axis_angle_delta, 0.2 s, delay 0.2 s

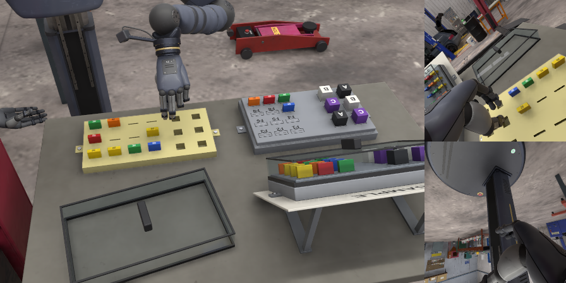R 60 -171 684, 5 98 20, -58 19 -80, 96, tips 15 -12 123, 21 106 124, 4 106 125, -13 107 122, -28 104 102. L 485 214 959, 4 -2 -100, -99 11 -4, 17, tips 15 -31 125, 23 -62 125, 6 -63 125, -10 -41 66, -22 -39 59. Base. Camera 1305 79 1666, -68 21 -70, 29 96 0

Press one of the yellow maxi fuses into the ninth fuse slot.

right position: 0.0 0.0 0.0
left position: -0.4 -4.2 -4.6; thumb: 0.0 0.0 0.0; index: 0.0 0.0 0.0; middle: 0.0 0.0 0.0; ring: 0.0 0.0 -0.1; little: 0.0 0.0 0.0
base: 0.0 0.0 0.0
